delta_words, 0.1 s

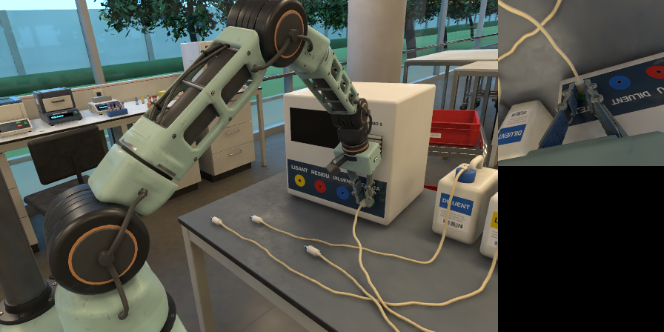R 286 440 816, 25 93 26, -70 -1 72, 16. Base. Camera 532, -3 36 93, 100 8 0

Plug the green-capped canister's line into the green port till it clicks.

R up 1 away 1 tipaway 0 open 21 B500500500
